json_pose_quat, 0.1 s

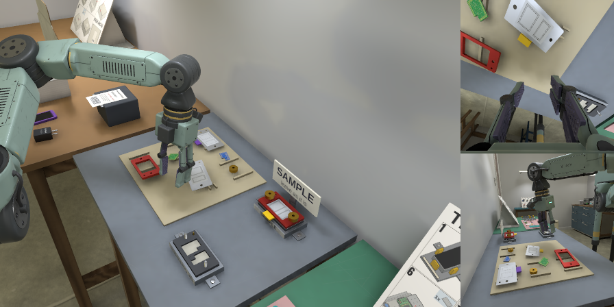R 596 -46 94, -17 1 -98, 16 -99 -4, 49. Base. Camera 165 -621 673, 59 54 -59, 68 -73 1
{"arm": {"position": [0.596, -0.046, 0.094], "rotation": [0.014, -0.993, -0.082, 0.086], "gripper": 0.049}, "base": [0.000, 0.000, 0.000]}

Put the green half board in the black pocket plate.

{"arm": {"position": [0.610, -0.022, 0.095], "rotation": [-0.007, -0.963, -0.251, 0.097]}}
